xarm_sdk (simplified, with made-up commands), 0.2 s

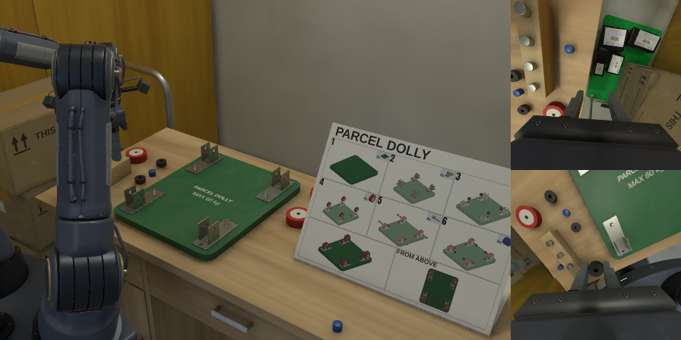R 396 93 890, 1 0 -100, -40 -92 0, 26. L 468 304 826, 0 0 -100, -12 99 0, 46. Base. Camera -411 -912 1550, 70 52 -50, 59 -81 -2
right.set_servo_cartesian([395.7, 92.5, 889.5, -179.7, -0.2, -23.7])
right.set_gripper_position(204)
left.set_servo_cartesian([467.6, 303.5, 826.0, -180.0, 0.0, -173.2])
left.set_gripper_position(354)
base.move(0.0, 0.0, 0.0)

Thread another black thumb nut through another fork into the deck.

right.set_servo_cartesian([396.5, 82.8, 950.7, -180.0, 0.2, -40.7])
right.set_gripper_position(169)
left.set_servo_cartesian([502.3, 262.1, 838.4, -179.9, -0.1, -171.9])
base.move(-0.1, -0.1, 0.0)
